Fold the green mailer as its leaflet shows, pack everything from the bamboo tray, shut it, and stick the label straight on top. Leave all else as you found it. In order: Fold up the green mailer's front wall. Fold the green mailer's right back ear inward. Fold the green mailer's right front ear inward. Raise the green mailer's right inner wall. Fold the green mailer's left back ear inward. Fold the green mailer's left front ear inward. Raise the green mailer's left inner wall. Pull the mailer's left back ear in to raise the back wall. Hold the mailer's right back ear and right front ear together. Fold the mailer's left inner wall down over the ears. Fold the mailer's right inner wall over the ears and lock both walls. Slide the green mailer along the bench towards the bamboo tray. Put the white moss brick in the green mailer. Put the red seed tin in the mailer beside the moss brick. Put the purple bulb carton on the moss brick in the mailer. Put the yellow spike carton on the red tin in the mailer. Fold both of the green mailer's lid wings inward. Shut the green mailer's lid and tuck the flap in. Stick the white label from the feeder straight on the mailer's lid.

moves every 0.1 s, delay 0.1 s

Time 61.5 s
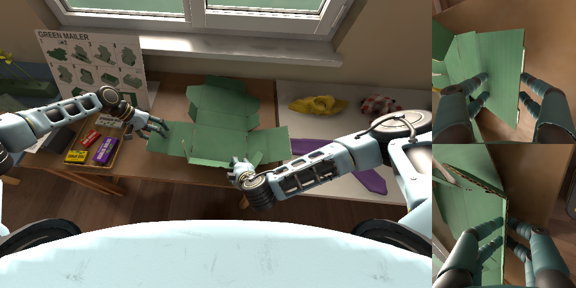C563 R518653306490581558491557419000t518494630i519508630m481506630r481493629e590577294 L445653342553585495416553508050t519533631i519467631m481467631r481533632e392570281 E500562

R492510501499500486500 L522467497501500504500e496482503
R495507500499500490500 L531454496r500499499e496477505
R498504500 L537450495
L542452495
L547457494
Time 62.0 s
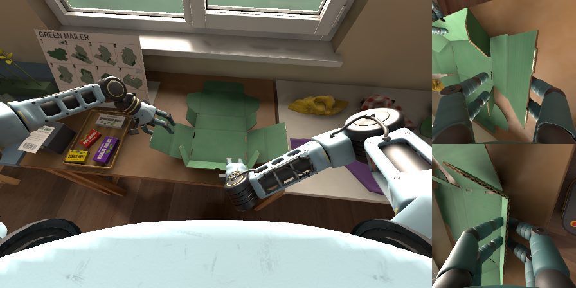C563 R516656307501582557499557418000t518494630i519508630m481506630r481492629e582579296 L456637341550587496414550508051t519533631i519467631m481467631r481534631e391563282 E500562

L552464494
L555472493
L556480493e521493522
L555487494
L549494494r500498500
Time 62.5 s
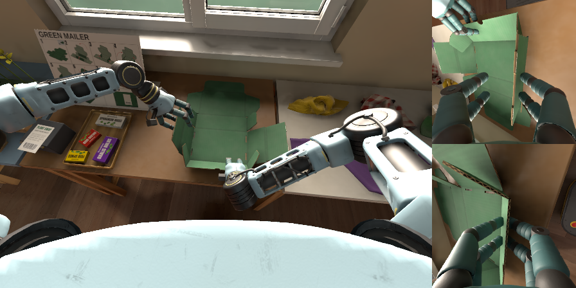C563 R516656307501582557499557418000t518494630i519508630m481506630r481492629e582579296 L478626339550587495414550508051t519533631i519467631m481467631r481534631e397559289 E500562

L538498495t499499499
L510499498
L482498501
L460497503
L451496503t501500501
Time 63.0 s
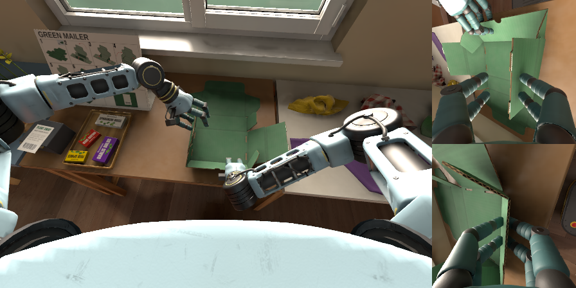C563 R516656306501582557499557418000t518494630i519508630m481506630r481492629e581579296 L482625338550587495414550508050t518533630i519467631m481467631r481533631e398560290 E500562

L450496503
L453495503e481494482
L460496503
L467497504r500500501
L479499508502499502500r500501500
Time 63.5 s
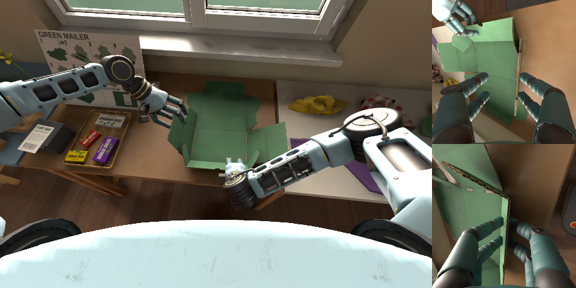C563 R516656307501582557499557418000t518494630i519508630m481506630r481492629e582579296 L463624340550586496414550508050t519533631i519467631m481467631r481533631e390558282 E500562

L488501513505498503500
L496505520508497505500
L500508526509496506500
L504513534511495507500r500499500
L509519542513494507500
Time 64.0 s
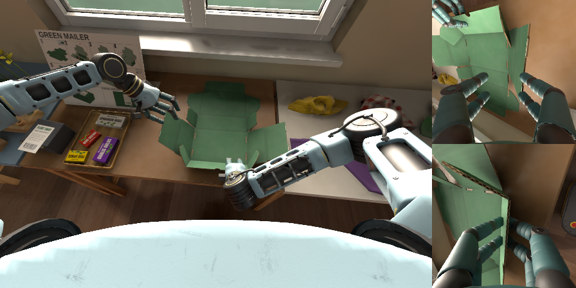C563 R516656307501582557499557418000t518494630i519508630m481506630r481492629e582579296 L459626349545589505411544509050t519533631i519467631m481467631r481534631e392559285 E500562

L516526548514494507500t499500500e530509526
R500500500500499501500i500482491m500481488 L522532552514494506500e538513529
L528536552513495505500e546516530
Rt500507497m500483489 L530537549511495504500t500496500
L525528534508497502500t501494499
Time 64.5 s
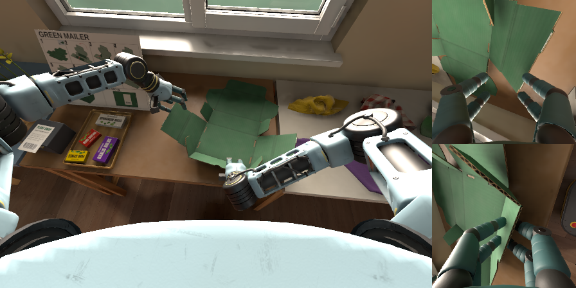C563 R517656306502582557498557418000t519498628i519512631m481503629r481488631e582580296 L464636368536591522407535509055t518538631i519467631m481467631r481533631e407563296 E500562

Rt500504499i500477489m500484491r500524487 Lt501492499
Ri500474487r500526485 Lt501496500
Rt499507497i500478488r500524487 L501501500t500500501
Rm500484491r500523488 Lt500501500
Lt500501500
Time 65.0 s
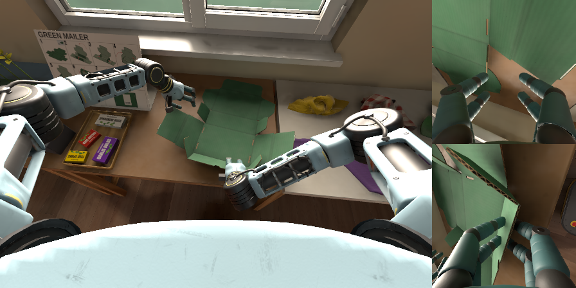C563 R516656306500582557498557418000t519496630i519510631m481504629r481490630e582579296 L469642374534590527406533509049t519532631i519467631m481467631r481533631e413566298 E500562

Rr500523487
L501499499
Rt500507497i500477487r500524486
R501501499
R501501500500500499500
hold
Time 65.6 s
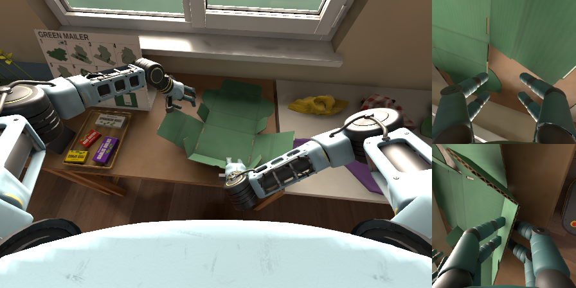C563 R516656307500582557498557418000t519496630i519510631m481504629r481490630e582579296 L469642375535590528406533509050t519533631i519467631m481467631r481533631e413566298 E500562

Rm500485492r500523487
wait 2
L499502504498505501500
L498504508495511503500
L497505510494514503500
L498505509493514503500
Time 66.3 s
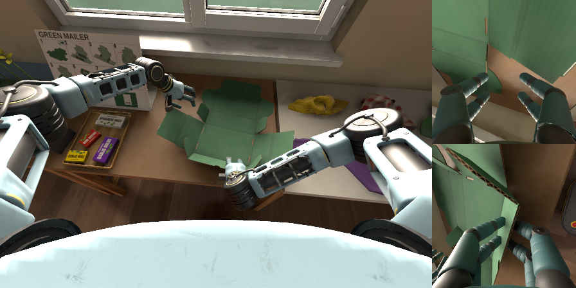C563 R516656307501582557499557418000t519496630i519510631m481504629r481490630e582579296 L469643377535591521407532516050t519533631i519467631m481467631r481533631e418568300 E500562

L498506506495512502500
R500500499t499506497i501477486m501486492r501524486 L499507504496509502500
R500499498 L500512501
R500497498 L500514499
R500497497 L496512494500499501500
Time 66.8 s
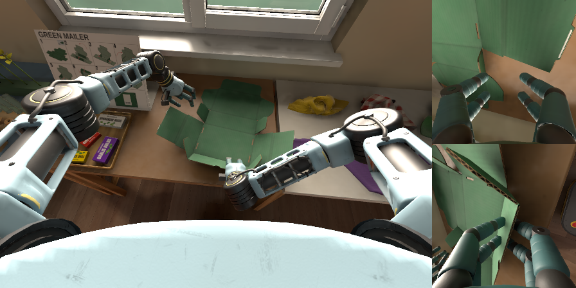C563 R516656306501582557499557418000t518496630i519510631m481504629r481490630e582579296 L468647379535593512408531525050t519533631i519467631m481467631r481533631e430571302 E500562

R500497496m501486493 L492506488501497500500
R499499493 L484502480501495500500
R498499491m501487493r501525485 L479499472500493500500
R498500489 L476499468500491500500e449490483
R498500489 L476499467500491500500
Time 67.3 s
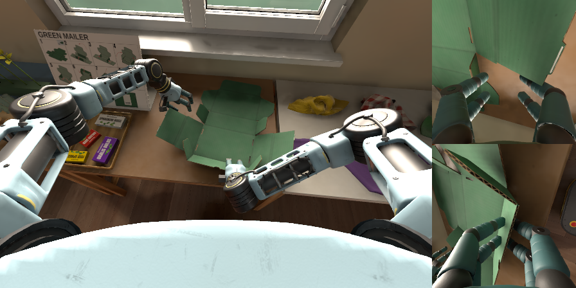C563 R516655304501582557499557418000t518496629i519510631m481504629r481490630e581580296 L463649373534593514407530520050t519533631i519467631m481467631r481533631e415570297 E500562

R498500489 L477499467500490499500
R498500489 L478499468499490499500
R499499490 L480499470499491499500
R499499492 L484499475499493500500
R500500494i500476486m501487494 L488499481499495500500
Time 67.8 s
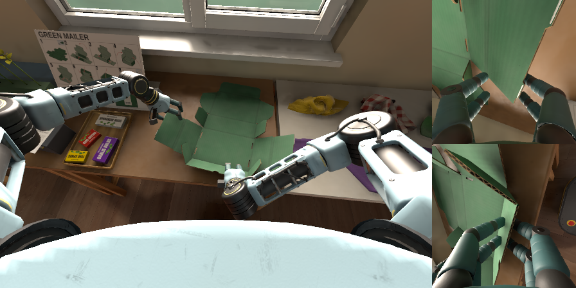C563 R515655301501582557499557418000t518496629i519510631m481504629r481490630e580582295 L454649361532593519405531507050t519533631i519467631m481467631r481533631e400566289 E500562

R500500495 L493498487
L496491494500498500500
L499485499
L503482503
L507485506501500499500
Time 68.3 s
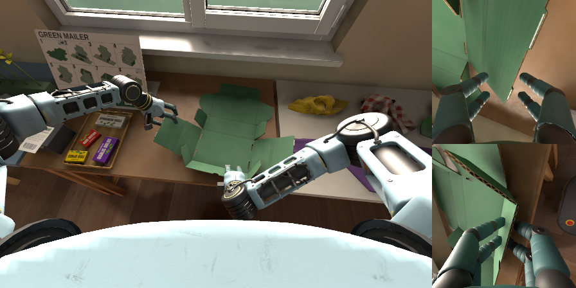C563 R515655299501582557499557418000t518496629i519510631m481504629r481490630e580582295 L451646357531593520405531503050t519533631i519467631m481467631r481533631e396564287 E500562

L513490508503499498500
L520494511504499498500e510499509
L529496515506498497500e515500512
L534496518508497496500
Rt500506498i500476485m500488494r500525484 L528497514
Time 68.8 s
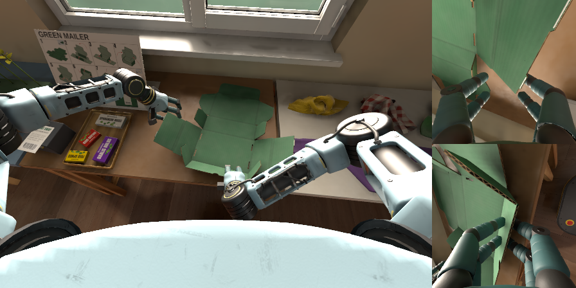C563 R515655299501582557498557418000t518496629i519510631m481504629r481490630e580582295 L458643362533591525406533503050t519533631i519467631m481467631r481533631e400564290 E500562

L516498508
hold
Rr500524485
hold
hold
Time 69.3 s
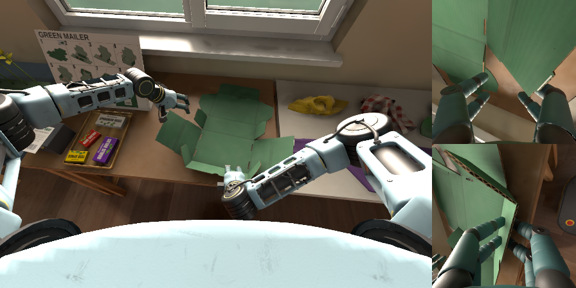C563 R515656299501582557498557418000t519496630i519510631m481504629r481490630e580582295 L464643365535589529407535503050t519533631i519467631m481467631r481533631e402565292 E500562

R500500499500498500500 L495499502
R501500499500495500500 L489499505
R501500499500492500500i500475484 L488499506
R501500499500490499500 L490499504
R501499499500488499500
R501499499500487499500
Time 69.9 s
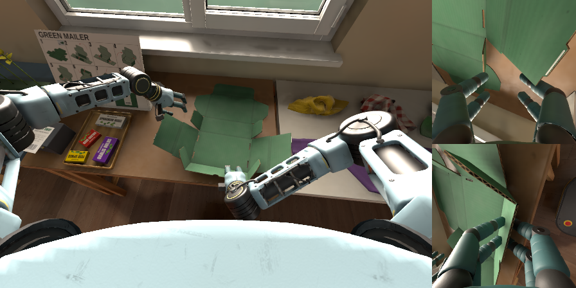C563 R515656299495582557507557418000t519496630i519510631m481504629r481491630e582580296 L460643367535589529407536503050t519533631i519467631m481467631r481533631e402565291 E500562

R502499499500488500500
R502500500500490500500
R501500499500493500500
hold
hold
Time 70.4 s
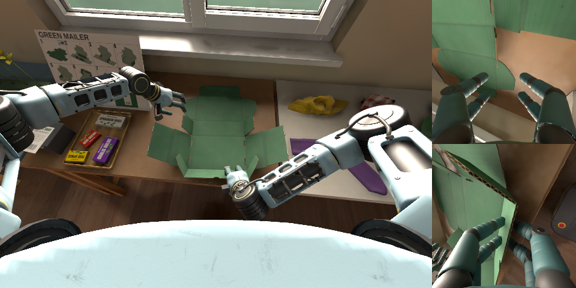C563 R515656299488582556516557420000t519496630i519510631m481504629r481491629e584577296 L460643367535589529407535503050t519533631i519467631m481467631r481533631e401565291 E500562

Rt500507497m500488495r500525485
hold
hold
L506504493501499499500t500495500i500505500m500505500r500495500
L511509487501498499500
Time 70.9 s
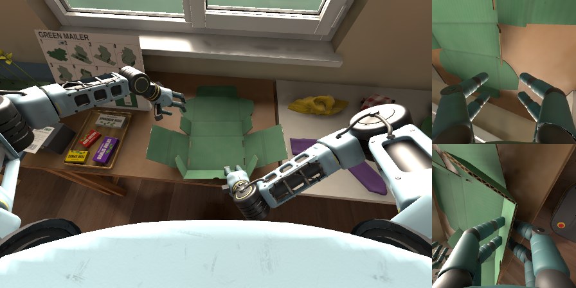C563 R515656299487582556517557420000t519496630i519510631m481505630r481491629e584577296 L460643366535589530407536503046t519531631i519469631m481469631r481531631e401565291 E500562

L513514489t500495500i500505500m500505500r500495500
L511516495t500495500i500505500m500505500r500495500
L510518502t500495500i500505500m500505500r500495500
L509520505t500495500i500505500m500506500r500495500
L507515504t500495500i500505500m500506500r500495500
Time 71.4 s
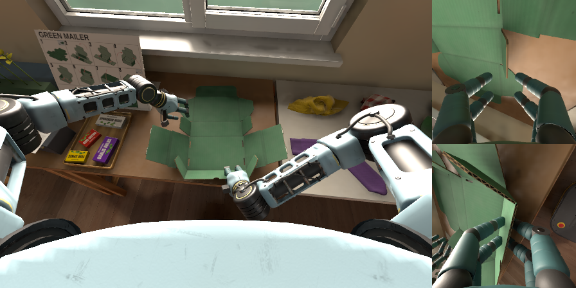C563 R515656299487582556517557420000t519496630i519510631m481505630r481491629e584577296 L464650366535589530407536502033t519524631i519475631m481475631r481525631e404569292 E500562

L504508502t500495500i500505500m500506500r500495500
Lt500495500i500505500m500506500r500495500
Lt500495500i500505500m500506500r500495500
Lt500495500i500505500m500506500r500495500
Lt500495500i500505500m500506500r500495500
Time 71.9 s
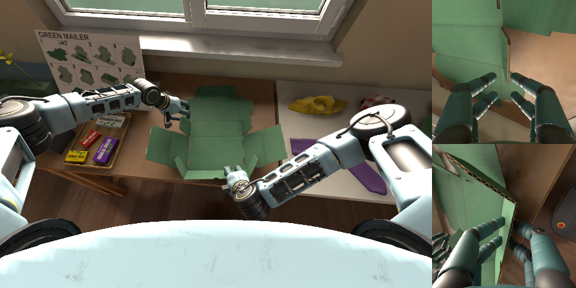C563 R515656299487582556517557420000t519496630i519510631m481505630r481491629e584577296 L465652366535589531407536502018t519516631i519482631m481484631r481517631e406570293 E500562

Lt500495500i500505500m500506500r500495500
Lt500495500i500505500m500506500r500495500
Lt500495500i500505500m500506500r500495500
Lt500495500i500505500m500506500r500495500
Lt500495500i500505500m500506500r500495500
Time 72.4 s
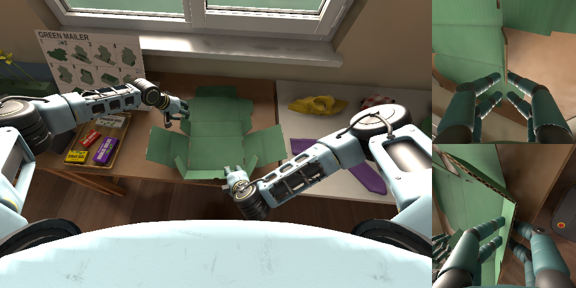C563 R515656299487582556517557420000t519496630i519510631m481505630r481491629e584577296 L465652366535589531407536502004t519509631i519489631m481492631r481511631e406570293 E500562

Lt500495500i500505500r500495500
Lt500498500i500505500r500495500
Lt500497498i500504498m500504498r500496498
Lt500492495i500513493m500513493r500489494
Lt500486493i500520489m500520488r500481489
R501501500 L504495496500499504500t500485493i500522488m500522487r500479488
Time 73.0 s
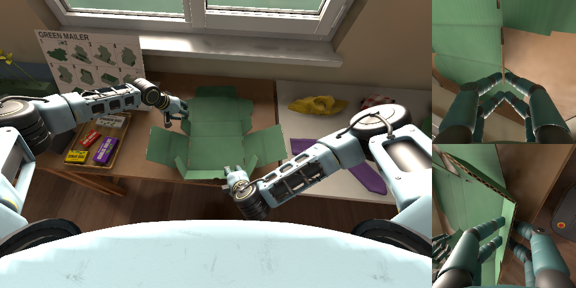C563 R515656299487582556517557420000t519496630i519510631m481505630r481491629e584577296 L465652366535589531407536502000t519506631i519492631m481496631r481507631e406570293 E500562

R501502500 L509487490501499511500t500486493e504483508
R501503500 L514481484503498517500e507477512
Rm501487494r501523486 L516479479505498521500
L516481476508498521500i500522488
L515484475509498520500
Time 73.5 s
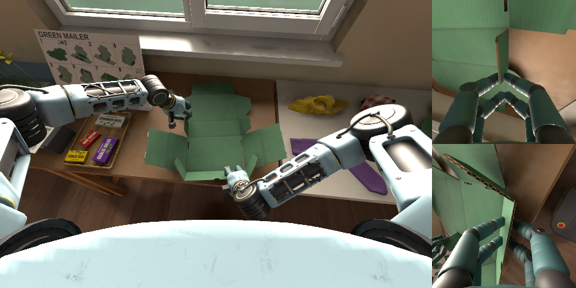C563 R515656299487582556517557420000t519496630i519510630m481506630r481493628e585577296 L469646361515592535401516501000t518505630i519491631m481496630r481507630e408562296 E500562

Rm501486493r501522487 L512488474510498516500
R499501501 L510491472510498511500
Rm501484492r501520488 L506495468510499506500
L504498465510499503500
L503503463509500501500e492506494
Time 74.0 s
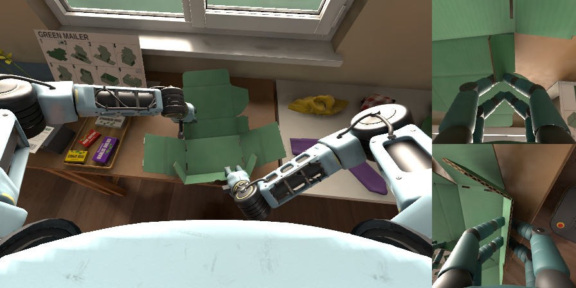C563 R515656299487582556517557420000t519496630i519509630m481507631r481494628e585577296 L472642352500588548400500500000t518505630i519491632m481496630r481507630e408561297 E500562

L502507462509500500500e493508494
L502507468508500499500
L501505478t501489495i500524486
hold
Rt499507497m501483491r501519489
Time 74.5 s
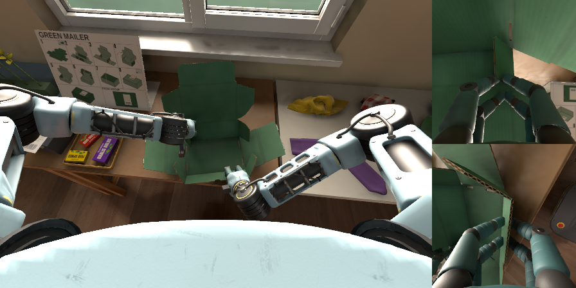C562 R515656300487582556517557420000t519496630i519509630m481507631r481494628e584577297 L472643342499582558400500499000t518504630i519491632m481496630r481507630e406563296 E500562

hold
hold
L497503494498498500500
L494502489497495500500
L491503485498492500500
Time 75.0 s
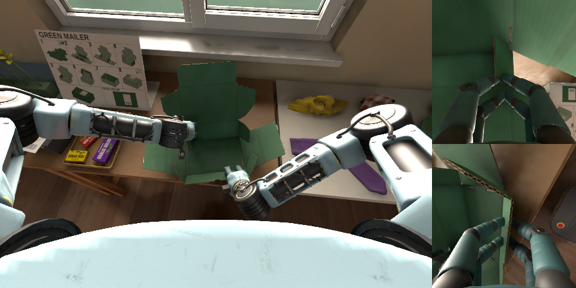C562 R515656300487582556517557420000t518496630i519509630m481507631r481494628e584577297 L471643340498582557400500497000t519504630i519491632m481496630r481507630e406563295 E500562

Rm501483491r501518490 L490504483499491500500i499525485
L492504487
L496504491
hold
hold
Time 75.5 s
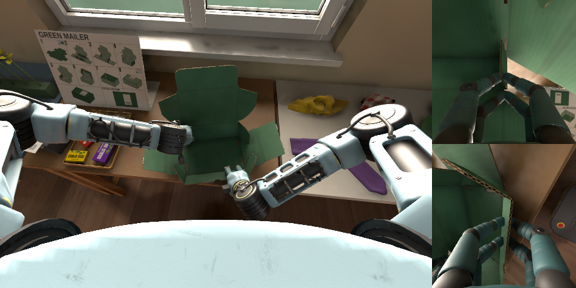C563 R515656300487582556517557420000t518496630i519509630m481507631r481494628e584577297 L469644336494582557401500489000t519505630i519492631m481496630r481507630e405565294 E500562

hold
hold
R499499504494500498500
R499498507487500497500
R498496510481500497500m501482491r501517491
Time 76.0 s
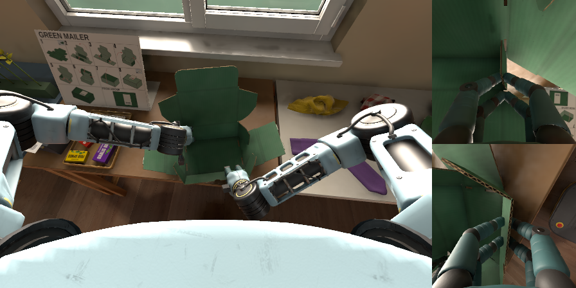C562 R515656301488586549518550416000t518496630i519509630m481507631r481494628e585575297 L469644336494582557401500489000t519505630i519492631m481496630r481507630e405565294 E500562

R498496511479500497500
R498496511479500497500
R498497512479501497500
R498497512478501497500
R498498512479501497500 L500501498
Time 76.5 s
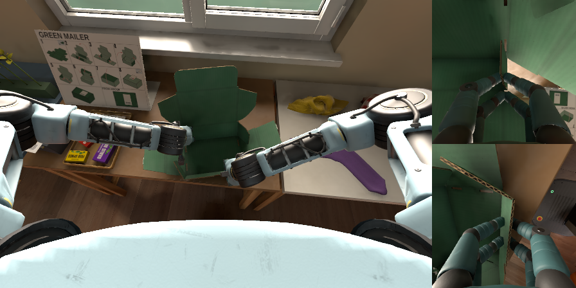C562 R515654304492597522519523405000t518496630i519509630m481507631r481494628e587567299 L469644336494582557401500489000t519505630i519492631m481496630r481507630e405565294 E500562

R498499509485500498500e494488506
Rm501482490r501516492
hold
hold
hold
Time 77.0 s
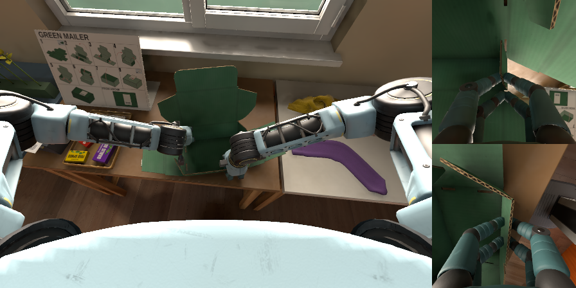C563 R514653305493599512520513403000t518496630i519509630m481507630r481494628e586564301 L469644336494582556401500489000t519505630i519492631m481496630r481507630e405565294 E500562

hold
Rt500504499i500487494m500490496r500508497
R499500500t500499500i500499500m500500501r500499500
R499499500t500498500i500502500m500502500r500498500
R500497500t500496500i500504500m500504500r500496500
R500489498t500487500i500510499m500511499r500488501
R501479497t500479501i500520500m500520499r500479503
R502473496t500483501i500516500m500517500r500484503
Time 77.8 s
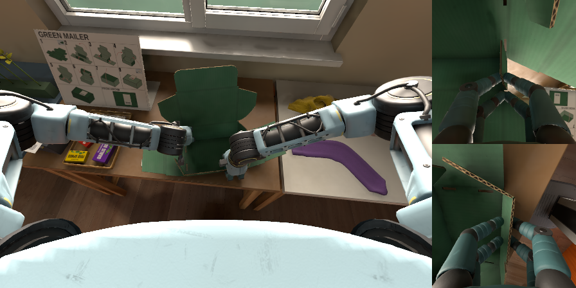C563 R515651305493599512520513403020t518483631i519519631m481518631r481484629e587562300 L469644336494582556401500489000t519505630i519492631m481496630r481507630e405565294 E500562

R503472496500501500500i500510500m500510500
R504478500499505500500i500501500m500503500
R506486504498510500500 Li499524485
R508493509498516500500t500499500r500499500
R510496512498519500500
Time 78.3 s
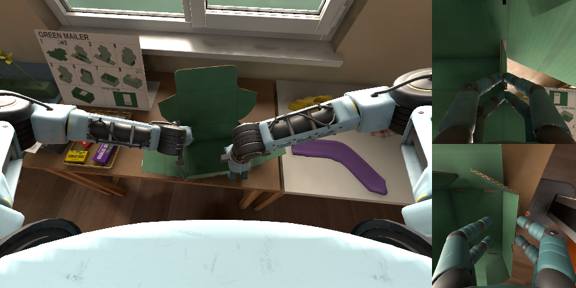C563 R516643305494599511513512402038t518474631i519528631m481527631r481474631e590558300 L469644336494582556401500489000t519505630i519492631m481496630r481507630e405565294 E500562

R511497514498522501500
R512497515498523501500
R512497516498524501500
R513497516498525500500
R512497516497525500500
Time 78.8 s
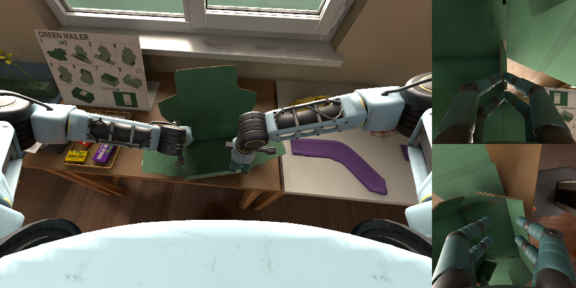C563 R520642311496599510482509402038t518473631i519527631m481527631r481473631e593559298 L469644336494582556401500489000t519505630i519492631m481496630r481507630e405565294 E500562

R512497515497525500500
R512498515497524500500
R512497516498524500500 Lt500489496i499524485
R513497516498524500500
R512497516498525501500e504497498
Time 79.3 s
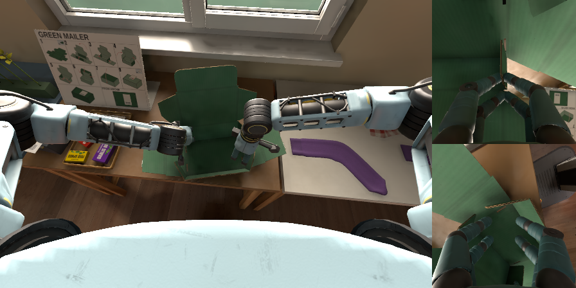C563 R526640319499600506447505415038t518473631i519527631m481527631r481473631e596559296 L469644336494582556401500489000t518505631i519492631m481496630r481507630e405565294 E500562

R512497516498525501500
R512497516498524500500
R512497516498524500500 Lt501489495i499524485
R512497515498524500500 Li499524485
R512497515498523500500 Li499524485
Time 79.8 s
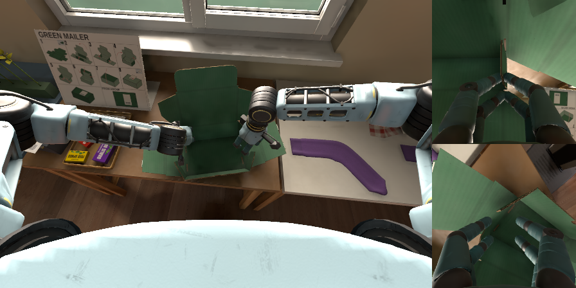C563 R530640325500600503424502435038t518473631i519527631m481527631r481473631e597559296 L469644336494582556401500489000t519505631i519492631m481496630r481507630e405565294 E500562

R511498514498522500500 Li499524485
R510500512498519500500 Li499524485
R508504509499515501500 Li499524485
R505513505499510501500 Li499524485
R502522502 Li499524485
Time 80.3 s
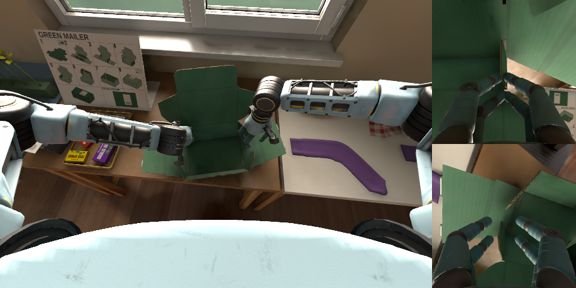C563 R534640330500600500409500458038t518473631i519527631m481527631r481473631e598560295 L469644336494582556401500489000t519505631i519492631m481496630r481507630e405565294 E500562

R501530500 Li499524485
R500532499 Li499524485
R500524499 Li499524485
Li499524485
Li499524485
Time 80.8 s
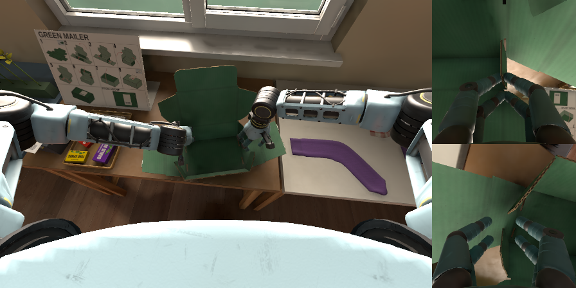C563 R534651330500600500408499461038t518473631i519527631m481527631r481473631e595565295 L469644335494582556401500489000t519505631i519492631m481496630r481507630e405565294 E500562

Li499524485
Li499524485
Li499524485
Li499524485
Li499524485
Li499524485
Li499524485
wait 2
R497501499500499500500t500505500i500495500m500495500r500505500 L500503495500499500500t500490495i499522486m500519489r500482490
R494503499500498500500 L500504492501498500500t500491496i499521488m500517490r500483491
R493505496t500505500i500495500m500495500r500505500 L500506489502498500500t500492497i499520489m500516491r500484492
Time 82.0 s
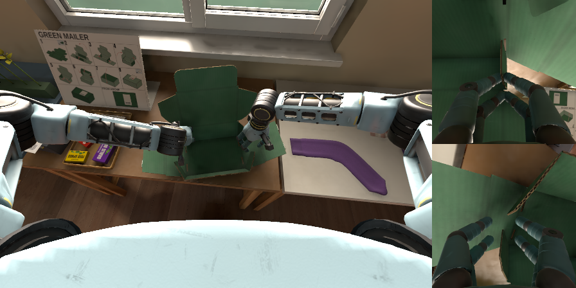C563 R533652330500600500408500460030t518477631i519524631m481524631r481477631e595565295 L469644334493582557401500488000t518506631i519492631m481496630r481507630e405565294 E500562

R493505493t500505500i500495500m500495500r500505500 L500507487503498500500t500493497i499519489r500485492
R495506490500501500500t500505500i500495500m500495500r500505500e497499502 L500507488i499518490m500515492r500486493
R495505489500503500500t500505500i500495500m500495500r500505500e497500502 L500506490502499500500i499518490
R494504492500508500500t500505500i500495500m500495500r500505500 L500505493i499517490
R491503495500514500500t500505500i500495500m500495500r500505500 L500504494501500501500i498517491m500514492
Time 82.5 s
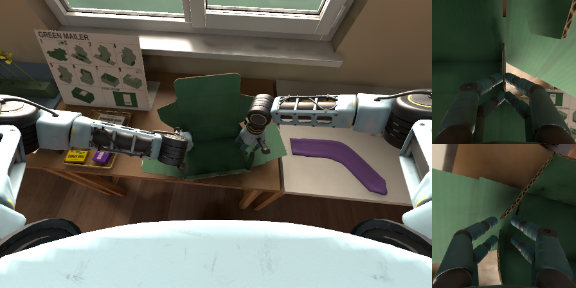C563 R531654328500600500407500463018t518483631i519518631m481518631r481483631e593566296 L469646331492580560401501486000t518507631i519493630m481496631r481507630e405568293 E500562

R488502498500520500500t500503500i500495500m500495500r500505500 Li498516491m500514493r500487493
R487501499500522500500t500499500i500495500m500495500r500505500 L500503496i498516492
R489500499500517500500t500498500i500495500m500495500r500505500 L500503497500500500500i498516492
R493499498i500495500m500495500r500505500 Li498516492
Ri500495500m500495500r500506500 Li498516492r500487494
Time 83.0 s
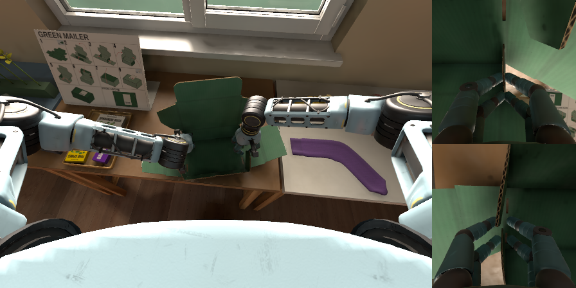C563 R527654327500600500401500486010t518484631i519510631m481510631r481489631e590568297 L469646331492579560401500486000t518507631i519493630m481496631r481507630e406568293 E500562

Ri500495500m500495500r500506500 Li498516492
R500500499i500495500m500495500r500506500 Li498516492
Rt500503499i500498499m500498499r500503498 Li498515492
Rt500506498i500494497m500493497r500508496 Li498515492
Rt500510496i500490494m500488493r500513492 Li498515492
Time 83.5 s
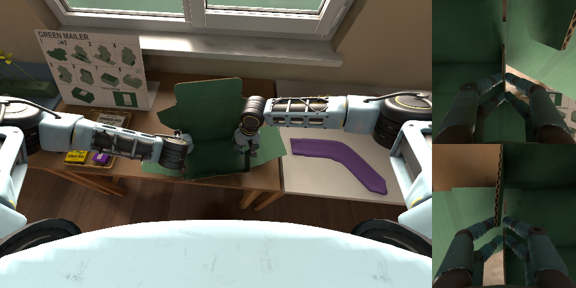C563 R527654327500600500401500487003t518486631i519505630m481508631r481492632e590568297 L469646331492579560401500486000t518507631i519493630m481496631r481507630e405568293 E500562

Rt500509496i500489494m500486493r500515492 Li498515492
Rt500507497m500486493 Li498515492
Rt500506498 L500501498t500496498i499508496m500507496r500493497
Lt500499500i500501500m500499500r500499500
L500500498t500502500i500498500m500498500r500502500
L500499497t500504500i500496500m500496500r500504500
L500495494t500511500i500489500m500489500r500510500
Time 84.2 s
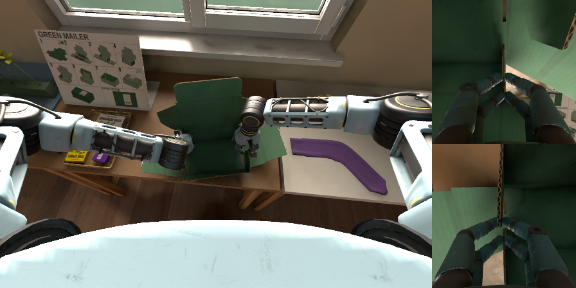C563 R527654327500600500401500486000t518488630i519503629m481507631r481493631e590568297 L469646330492579560401500486002t518508631i519491631m481494631r481509631e405568293 E500562

L501488489t500525499i500477500m500477500r500522500
L500482485t500525499i500476500m500473500r500524500
L498479483498500499500t500517499i500482500r500519500e492488498
L493479484495501496500
L485480485490502493500
